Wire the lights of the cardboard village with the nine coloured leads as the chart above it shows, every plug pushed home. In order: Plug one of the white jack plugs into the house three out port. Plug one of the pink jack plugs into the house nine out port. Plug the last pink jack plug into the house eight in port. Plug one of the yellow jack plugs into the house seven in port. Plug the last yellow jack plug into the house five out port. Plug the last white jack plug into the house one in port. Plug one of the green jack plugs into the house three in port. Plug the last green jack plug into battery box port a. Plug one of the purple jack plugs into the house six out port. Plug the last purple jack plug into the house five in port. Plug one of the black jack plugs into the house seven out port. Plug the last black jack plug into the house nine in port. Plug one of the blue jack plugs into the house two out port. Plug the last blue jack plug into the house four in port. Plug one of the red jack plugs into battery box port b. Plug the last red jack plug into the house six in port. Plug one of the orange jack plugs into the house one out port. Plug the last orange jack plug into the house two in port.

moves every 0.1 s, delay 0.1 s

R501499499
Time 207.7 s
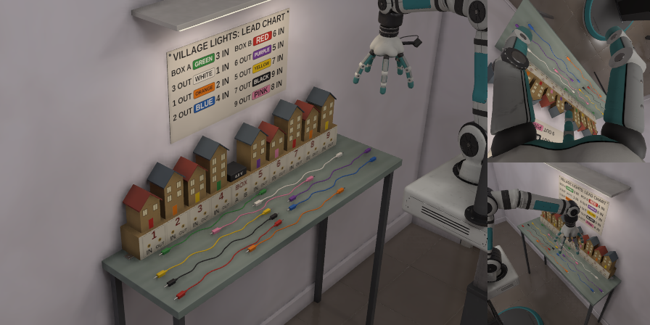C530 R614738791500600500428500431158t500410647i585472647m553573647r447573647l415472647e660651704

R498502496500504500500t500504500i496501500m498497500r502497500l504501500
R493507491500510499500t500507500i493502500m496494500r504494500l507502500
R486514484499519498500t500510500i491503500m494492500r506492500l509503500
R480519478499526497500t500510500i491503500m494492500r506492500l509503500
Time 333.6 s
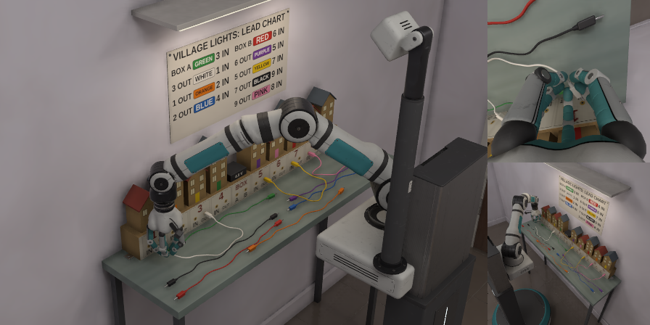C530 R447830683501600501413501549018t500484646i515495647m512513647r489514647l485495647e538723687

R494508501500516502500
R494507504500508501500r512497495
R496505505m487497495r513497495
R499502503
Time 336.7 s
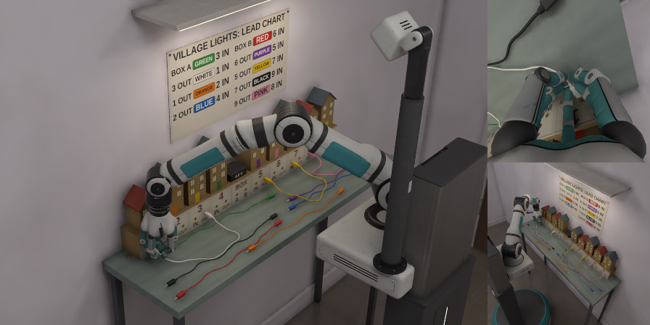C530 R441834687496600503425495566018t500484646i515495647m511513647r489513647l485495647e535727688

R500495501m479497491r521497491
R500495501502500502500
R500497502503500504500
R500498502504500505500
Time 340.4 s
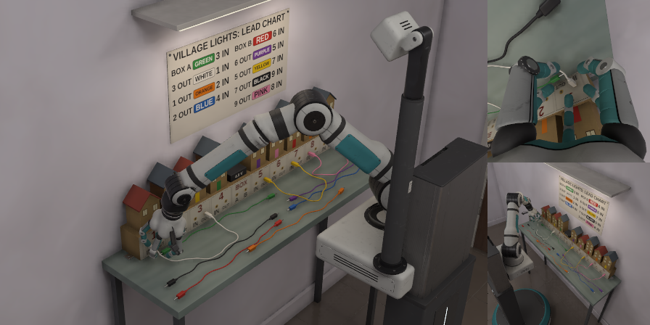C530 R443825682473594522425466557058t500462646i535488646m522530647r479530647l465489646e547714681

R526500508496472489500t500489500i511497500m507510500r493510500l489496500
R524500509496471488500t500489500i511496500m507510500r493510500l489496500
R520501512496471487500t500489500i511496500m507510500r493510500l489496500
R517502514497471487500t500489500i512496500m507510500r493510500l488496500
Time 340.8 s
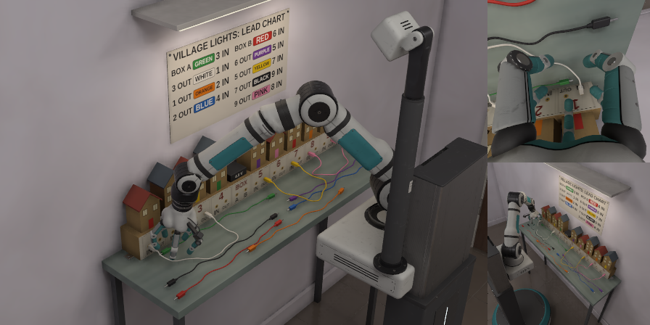C530 R453826685483598508405481523086t500449646i548485647m530541647r470541647l452484646e550710686

R514502517497471488500t500489500i512496500m507509500r493509500l488496500
R512501520496471488500t500489500i512496500m507509500r493509500l488497500
R509502518497475490500t500489500i511497500m507509500r493509500l489497500
R506501513498481492500t500489500i511497500m507510500r493510500l489497500
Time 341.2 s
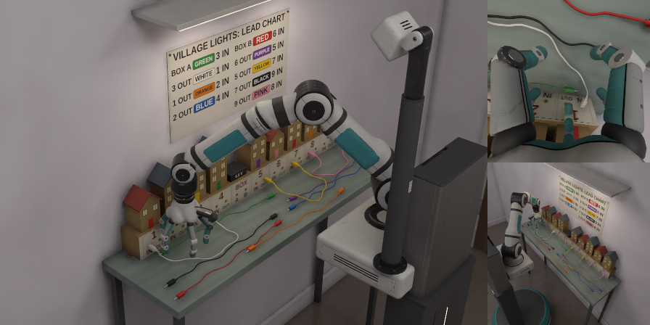C530 R460827692500600499402500481113t500435647i562480647m538552647r462552647l438480647e548712691

R505500509499487494500t500490500i509497500m506509500r494509500l491497500
R504500506499492497500
R503500503499496499500
hold
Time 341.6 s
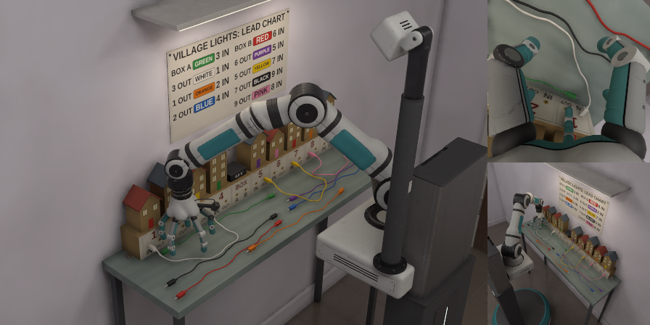C530 R461828697509600498409507460139t500422647i573476647m545563647r455563647l427476647e545715693

hold
hold
R499504502501500500500
R497510503
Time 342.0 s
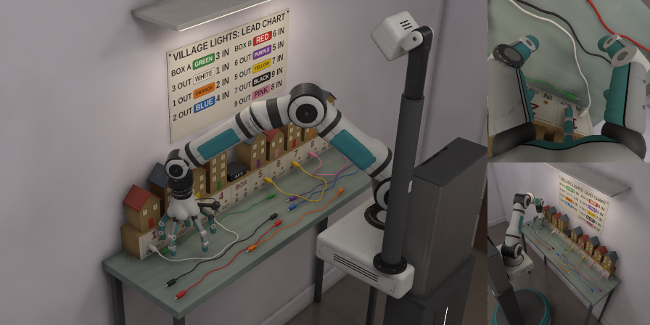C530 R462828697509600497409507459141t500421647i574476647m546564647r454564647l426476647e545715693

R498513502
R499512501500500500500
R501510501r498500499
R501508501
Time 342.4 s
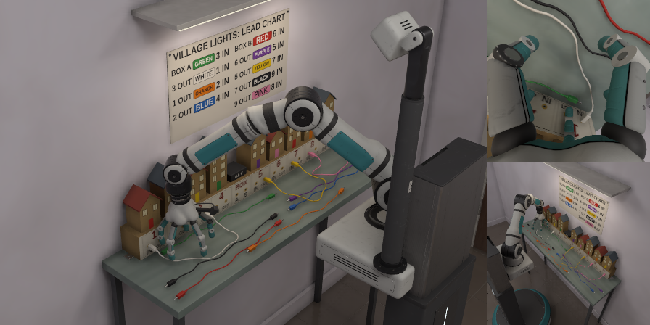C530 R460833697510600498409508459140t500421647i574476647m546564647r456563648l426476647e542718694

R501507501r497501499
R501506501r496502499
R501503501
R501501500m500500499r495502498
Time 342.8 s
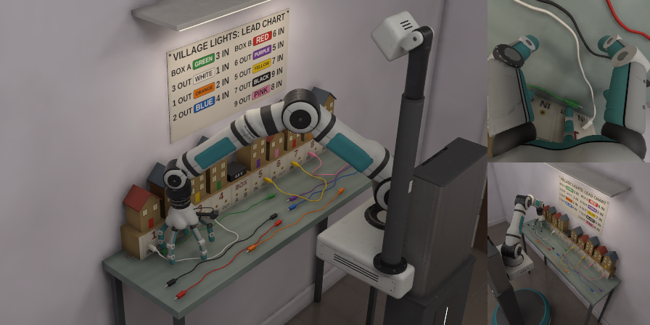C530 R460837698510600498409508459139t500421647i574476647m546564647r456562647l426476647e541720694

R503500499499500499500r495503498
R506499496499500497500r495503498
R509497493498500496500r496503499
R511496490498500496500t500502500i499500500m499498500r501498500l501500500
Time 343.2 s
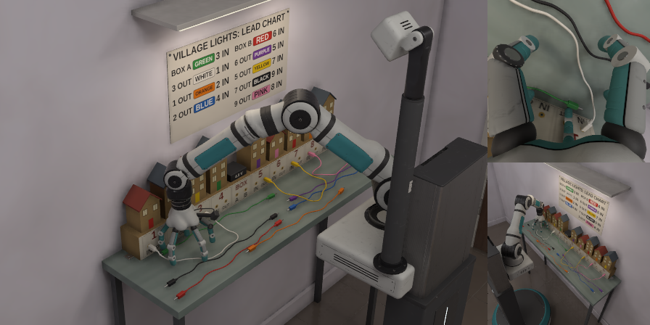C530 R461837697511599498410509458142t500421647i574476647m546563646r453564646l426476647e541720694

R513496489498500496500t500506500i496501500m497495500r506494501l504501500
R512496490498500496500t500509500i493502500m495493500r508491501l508502500
R509497493498500496500t500511500i491503500m494491500r509490501l510503500
R506497496499500497500i490504500m493491500r508490500l511503500
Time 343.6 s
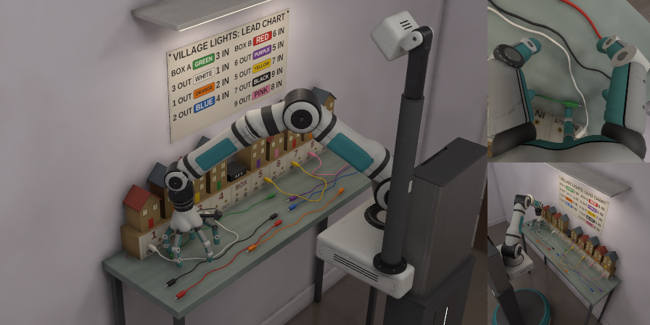C530 R466836693517598495410513458131t500427647i571477647m543559646r456560646l430477647e541719692

R502496499t500505500i490504500m493491500r508490500l511504500
R500493501t500504500i489504500m493491500r507490500l511504500
R500489502t500505500i489503500m493491500r507491500l511504500
R501487501t500507500i489503500m493490500r507491500l511504500
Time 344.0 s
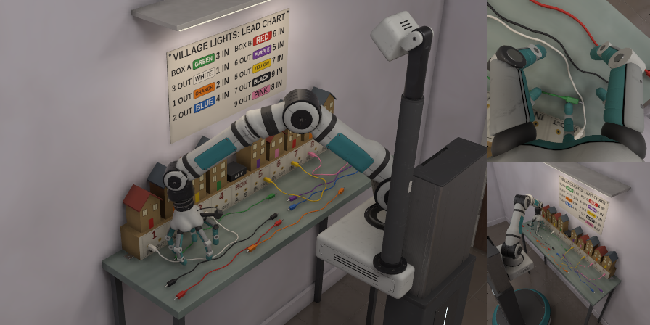C530 R467835692520598494411515458106t500435647i559481647m535549646r465548646l443481647e541719692

R501490500t500508500i489503500m493490500r507491500l511503500
Rt500509500i489504500m493490500r507490500l511503500
Rt500509500i489504500m493490500r507490500l511504500
Rt500510500i489504500m493491500r507490500l511504500
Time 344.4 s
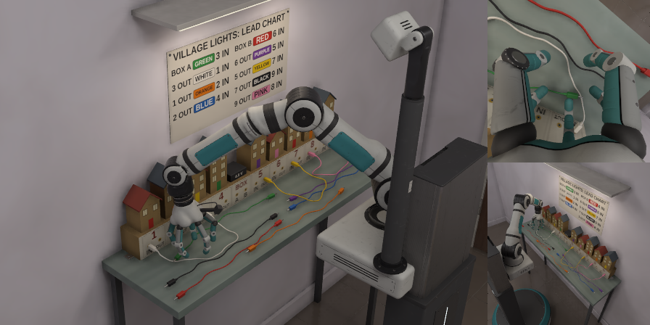C530 R467831692519598494411515458082t500444647i546485647m527537646r473537647l456485647e542718692

Rt500511500i489503500m497496500r503496500l505502500
R498496501501496501500t500511500i494502500m497496500r503496500l506502500
R493493502502490503500t500511500i496501500m498497500
R489492502503486504500t500501500i496501499r502497500l504501499
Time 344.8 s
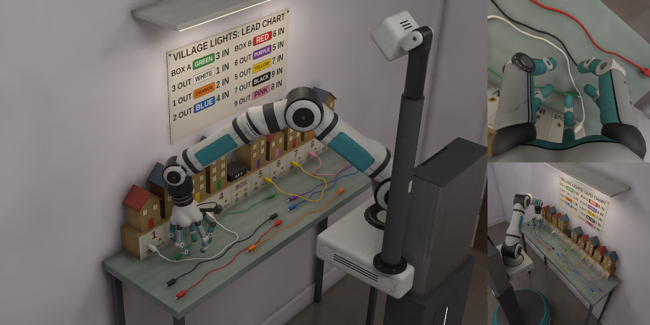C530 R466831692519598495411515456060t500458647i534489647m521530646r479529647l465489647e542718692

R489493502503486504500t500504498i491503497m495493497r505493497l509503497
R489495502503486503500t500502500i499500500m500499500r500499500l501500500
R489497502504486503500t500502500i499500500m500499500r500499500l501500500
R489499502504486504500t500504499i496501499m497496499r503496499l504501499
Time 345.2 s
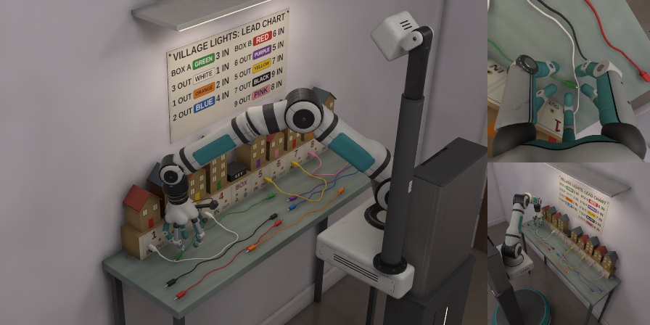C530 R461828693514599502422513439048t500463646i528491645m518524645r482524645l472491645e542718691

R490501503503486504500t500501501i503499501m501502501r499502501l498499501
R493502502502490503500t500500501i502500500m501501500r499501500l499500500
Rt500501501i505499501m503504501r497504501l496499501
hold
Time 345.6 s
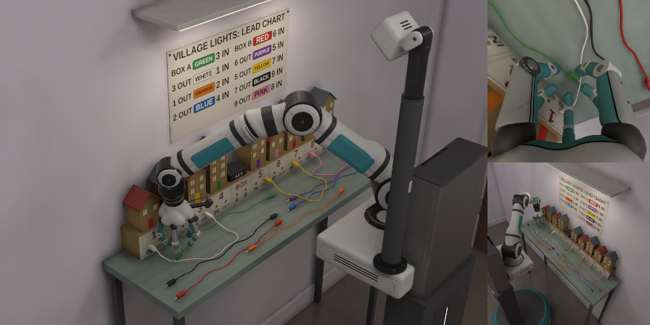C530 R456829694509599509434512426048t500465647i529490646m518525646r482525646l471490646e541719689

hold
R503506505500491500500t500503499i498501500m499499500r501499500l502501500
R504514510500482500500t500505500i496501500m498497500r503497500l504501500
R505518511500481500500
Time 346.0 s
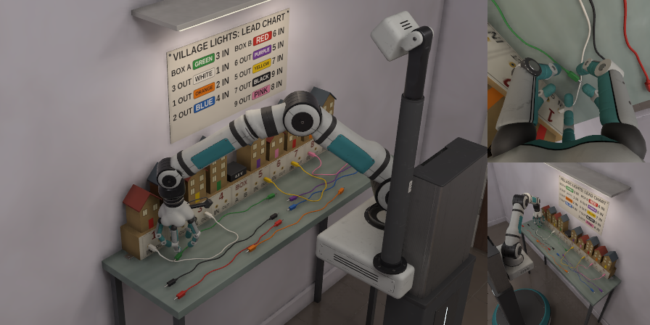C530 R456830695508599510438512422050t500467647i531490646m520527646r480527646l469490646e541719689

R504517509500484501500t500499500i499500500m500500501r500499500l501500500
R503513505500490501500t500504498i494502498m497495498r503495498l505502498
R502508502t500508497i489504496m493491496r506491496l510503496
R501505501500499500500t500511496i485505494m491487494r509488494l514505494
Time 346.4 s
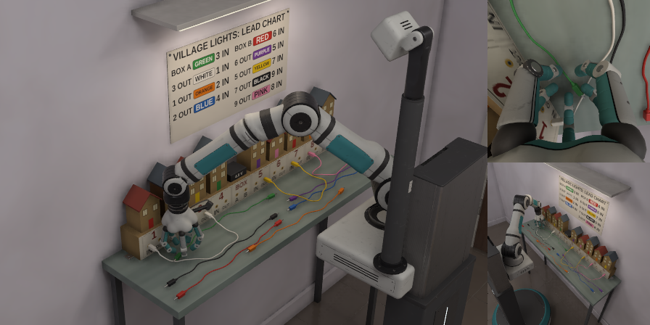C530 R457838699505599511458512410043t500470646i528491646m518524646r483524646l474491646e540720691

R501503500t500508497
R503500499t500494503i508497504m504506504r496506504l491497504
Rt500494504i508497505m504508505r495508505l491497505
R503500499t500498503i504499504m502504504r498505505l496499505
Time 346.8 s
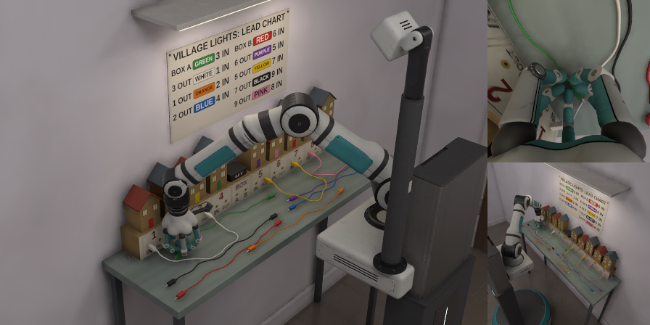C530 R457839699505599511459512410022t500479643i516495642m512514642r489513642l485495642e540721691

R501499498t500506501i495502501m497496501r503497502l505502502
Rt500510500i491503500m494492500r506493500l509503500
R501498499t500505500i496501500m497496500r503496500l505502500
R501499499t500505500i496501500m500501500r500501500l504501500
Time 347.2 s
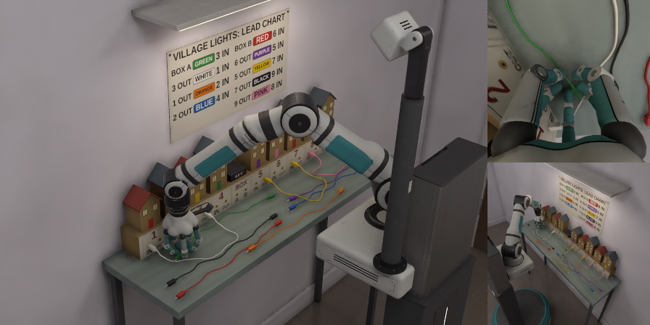C530 R457840698505599511459512410025t500480647i518494647m513517647r487517647l482494647e540721690

Rt500503499i496501498m496496497r505496497l505501498
R501499499t500506496i491503495m492491494r508491494l510503494
R501499498t500510494i486504492m488486491r512486491l514505491
Ri488504493r511488492l512504493
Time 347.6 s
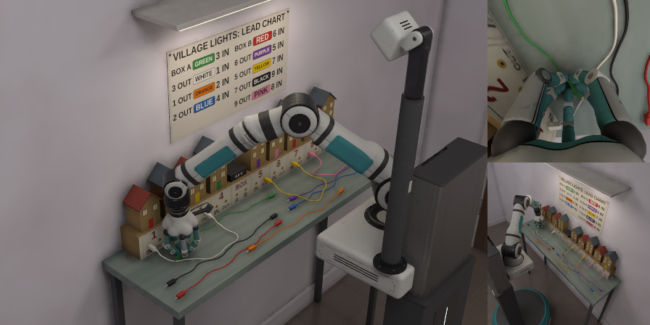C530 R457840698505599511459512410017t500486645i512496645m512513646r488514646l489496645e540721690

R501498499t500504499i495502498m491494496r509493496l505501498
R501497500i496501498r509494495l504501498
R501495500t500495503i508497504m498504502r502504502l491497504
R502490499t500494503m498505502l492497504
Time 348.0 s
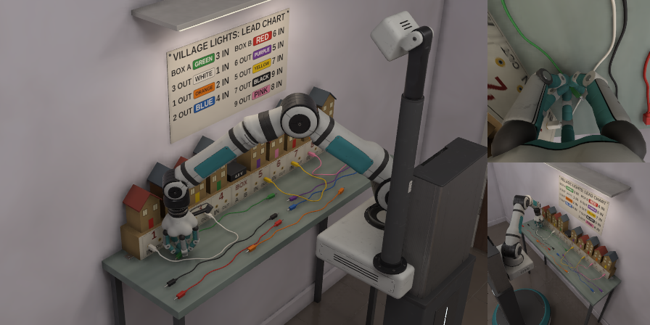C530 R457839697505599511459512410012t500488645i508497643m512509645r488510646l493498643e540721690

R504486498t500494502r503504501
R506483496t500498501m496503501r505503500
R507483494t500501500m495502500
R505488496m494501499r506500499
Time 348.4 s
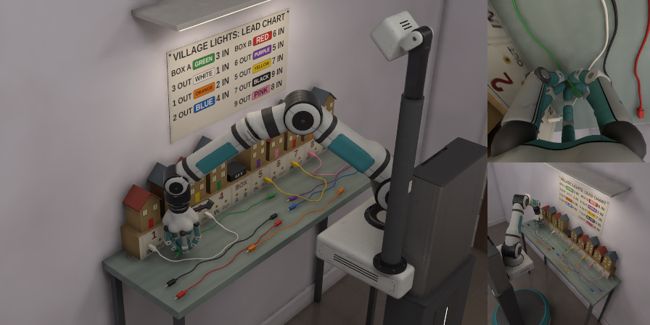C530 R458835696505599511459512410021t500482647i515495646m513514648r488515648l485495646e542718689

Rm494500498r506499498
Rm494499497
Rm493498497r507498497
R502498500m493498497r507497497
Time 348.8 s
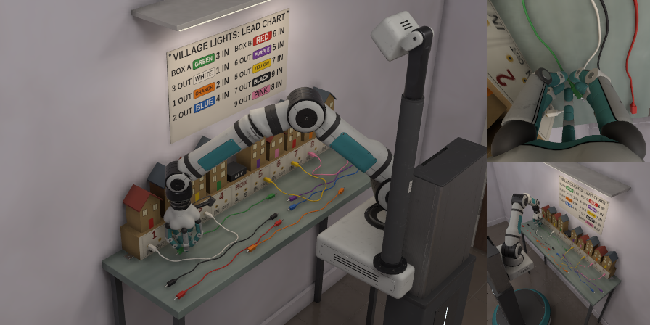C530 R459832695505599511459512410021t500484647i515495646m512516648r488516648l485495646e543716689

Rm492498497r508497497
Rr508497496
Rm492497496
R502498501500501500500m491497496r509497496
